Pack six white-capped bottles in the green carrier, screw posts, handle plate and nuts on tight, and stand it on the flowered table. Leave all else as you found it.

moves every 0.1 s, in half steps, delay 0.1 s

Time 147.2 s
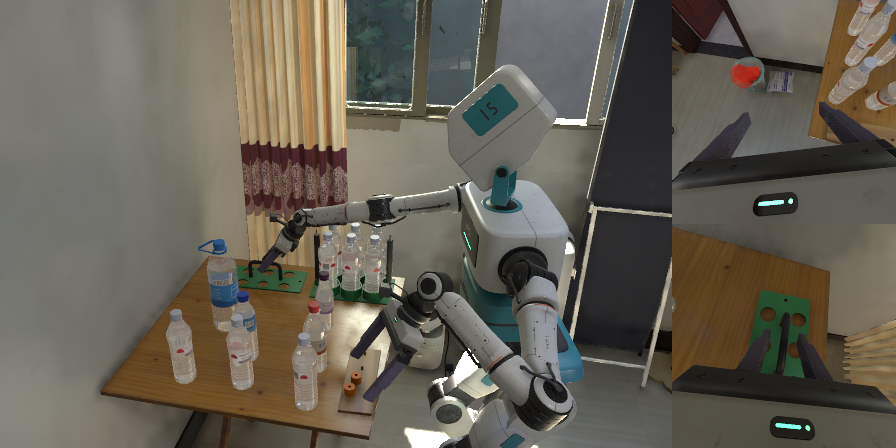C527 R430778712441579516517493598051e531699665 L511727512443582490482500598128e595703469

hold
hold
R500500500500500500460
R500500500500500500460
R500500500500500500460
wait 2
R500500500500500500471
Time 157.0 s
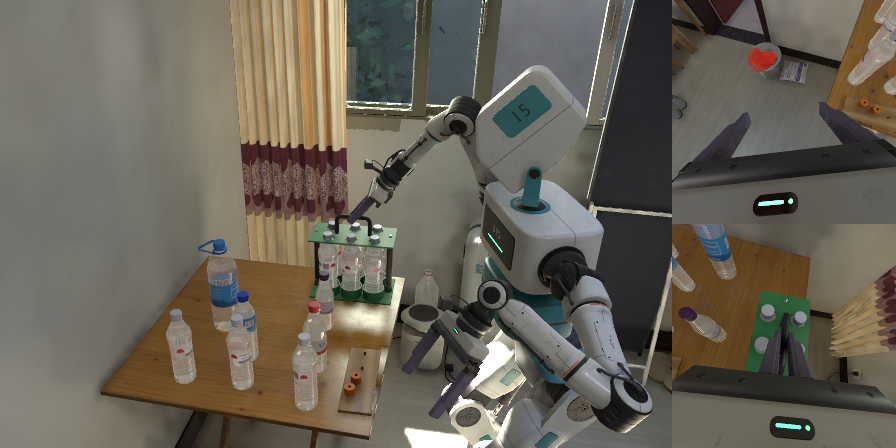C527 R507727698441579515517494598013e580621645 L542727499445582482469500595128e631703468

hold
hold
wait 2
R500504500500500500537
hold
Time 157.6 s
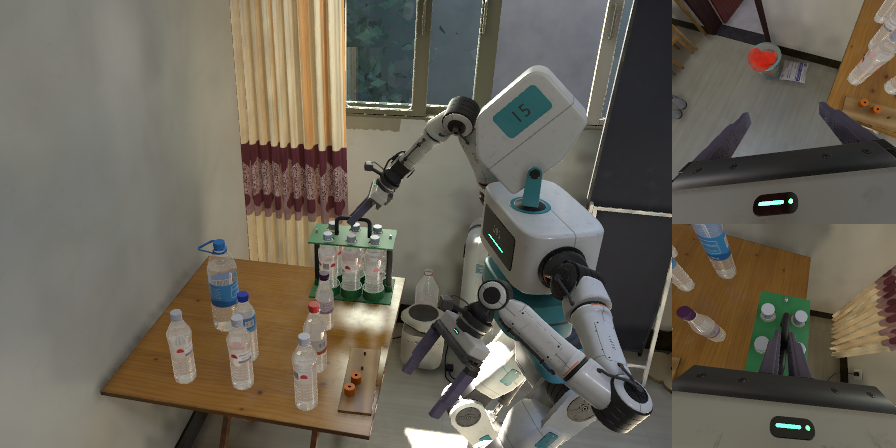C527 R507727698440579515517494598013e580621646 L542727499445582482469500595128e631703468

hold
hold
hold
hold
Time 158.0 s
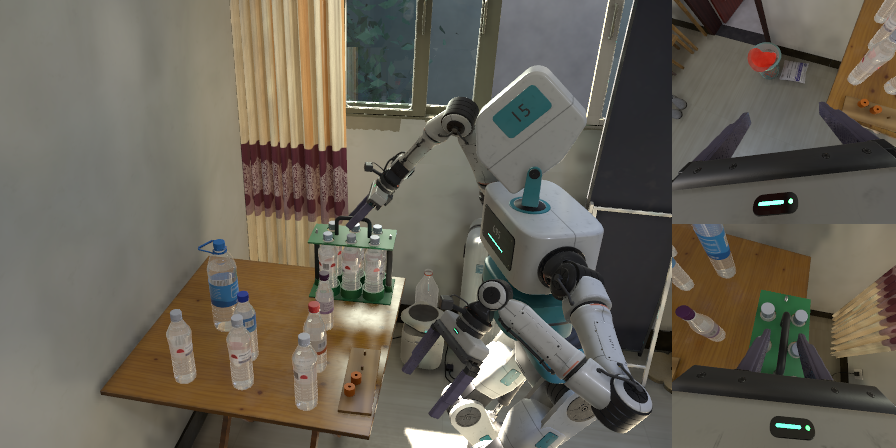C527 R507728698440579515517494598050e580621646 L542727499445582482469500595128e631703468

R502496498500496502500
R508484492497484510500
R513468487495472520500e505494510
R511466487495468522500e499496518
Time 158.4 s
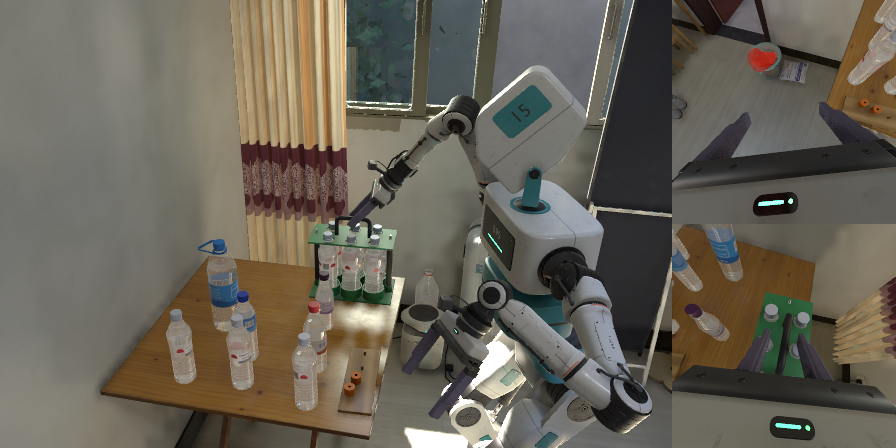C527 R509724697433574506506497600050e581620647 L542727500445582482469500595128e631703468

R499476488497472518500e489500525
R486490495495478514500e473512525
R476496505494486508500e463518514
R479490521495510488500
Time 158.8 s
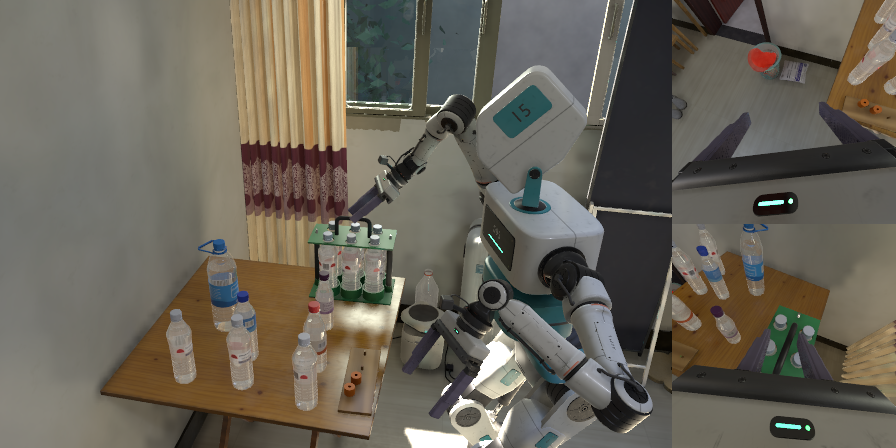C527 R507720696426566492490500599050e576622652 L542727500445582482469500595128e631703468

R488476533499534472500
R496468534500542470500
R500472532501538474500
R501484522501524484500
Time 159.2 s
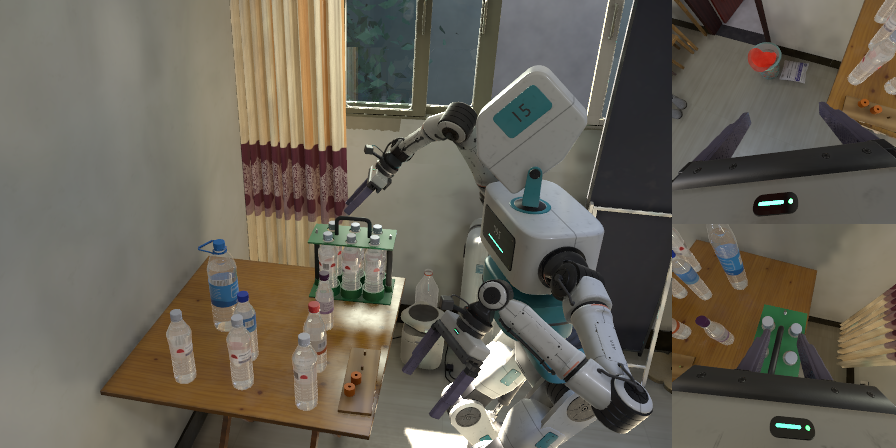C527 R505715702439579507513501599050e577624642 L542727499445582482468500595128e631703468

hold
hold
hold
hold
hold
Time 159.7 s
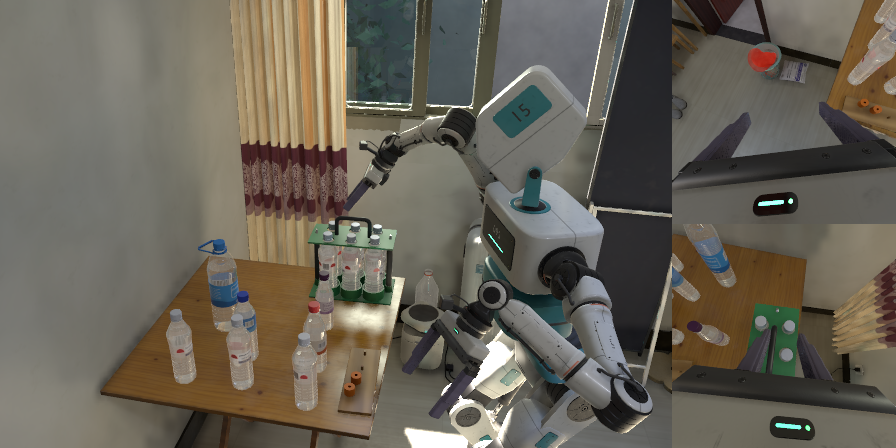C527 R505714704443582512520500598050e577626637 L542727499445582482469500595128e631703468

R500496500 L500496500
R500486500e500484502 L500486500e500486500
R500470500e500466502 L500470500e502468500
R500456500e500458502 L500456500e500456500
R500448500e502458498 L500448500e494458500
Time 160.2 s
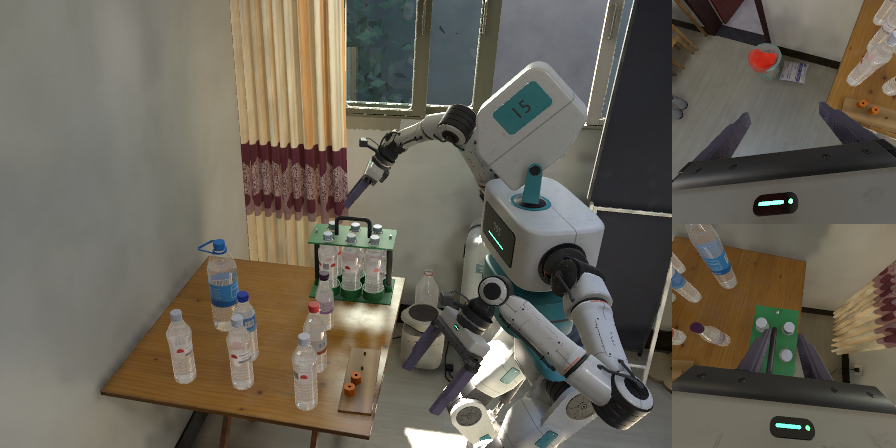C527 R505709704443582512520500598050e577620637 L542722499445582482469500595128e631697468

R500450500e502458498 L500450500e494460500
R500456500e500458500 L500456500e498458500
R500460500e500458502 L500460500e500458500
R500462500e498460502 L500460500e502458500
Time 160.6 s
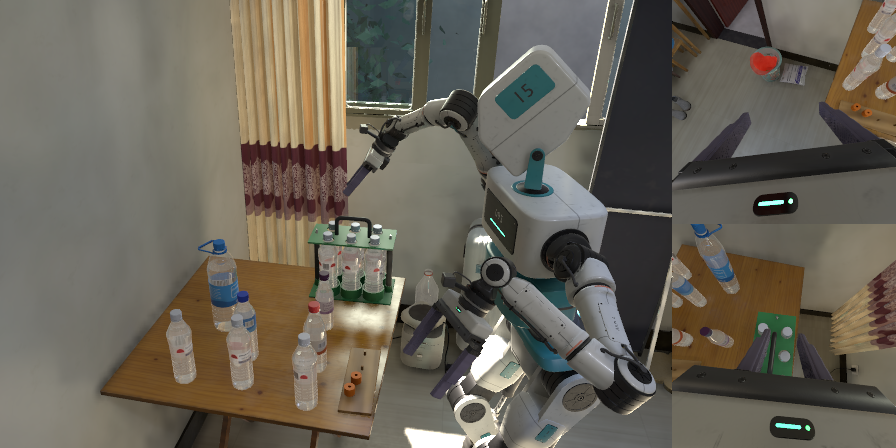C527 R505698704443582512519500598050e577610637 L542711499445582482469500595128e630688468

R500462500e498460500 L500460500e500458500
R500462500e498460502 L500464500e502458500
R500472500e496460504 L500472500e508460500
R500488500 Le508476500
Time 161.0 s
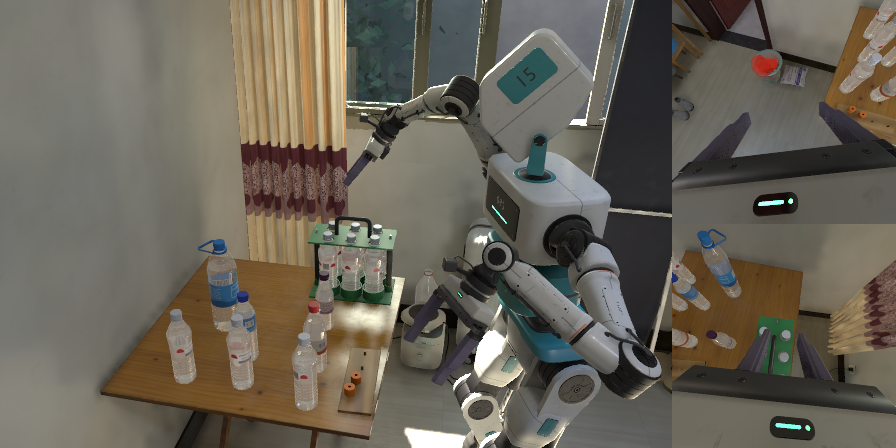C527 R505691704443582512520500598050e577604637 L542704499445582482469500595128e631681468

hold
hold
hold
hold
